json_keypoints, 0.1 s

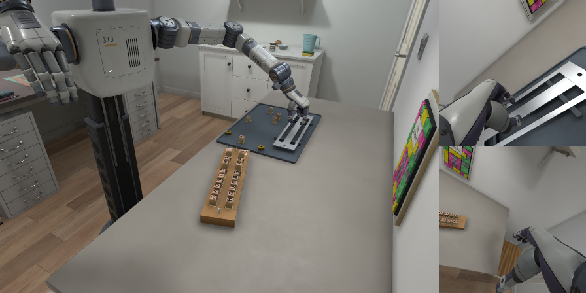R 469 -328 1261, 0 0 -100, 100 0 0, 96, tips 15 -12 123, 21 106 124, 4 106 125, -13 107 122, -28 104 102. L 538 552 922, 0 0 -100, -97 -26 0, 16, tips 15 -25 124, 15 -69 126, 6 -43 74, -10 -40 66, -21 -39 59. Base. Camera 1046 -487 1434, -59 63 -50, 73 69 1
{"right": {"points": [469.5, -327.8, 1381.2, 411.5, -327.8, 1261.3, 527.5, -327.8, 1261.2], "thumb": [15.0, -12.0, 123.1], "index": [21.1, 105.6, 124.2], "middle": [3.9, 106.3, 125.3], "ring": [-12.5, 106.7, 121.6], "little": [-28.1, 104.4, 102.2]}, "left": {"points": [538.6, 552.3, 1041.5, 520.8, 547.6, 921.6, 555.4, 557.0, 921.4], "thumb": [15.0, -25.1, 124.3], "index": [14.9, -68.8, 125.7], "middle": [6.2, -43.2, 74.2], "ring": [-10.0, -40.1, 66.1], "little": [-21.5, -39.2, 59.4]}, "base": [0.0, 0.0, 0.000]}

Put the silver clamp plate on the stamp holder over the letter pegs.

{"right": {"points": [469.3, -327.9, 1381.4, 411.3, -327.9, 1261.4, 527.3, -327.9, 1261.4]}, "left": {"points": [538.3, 551.7, 1039.5, 520.4, 547.1, 919.6, 555.4, 556.6, 919.5], "thumb": [14.8, -25.3, 124.3], "index": [14.7, -68.4, 125.6], "middle": [6.1, -43.4, 74.5], "ring": [-10.0, -40.0, 66.1], "little": [-21.4, -38.8, 59.0]}, "base": [0.0, -0.1, 0.000]}
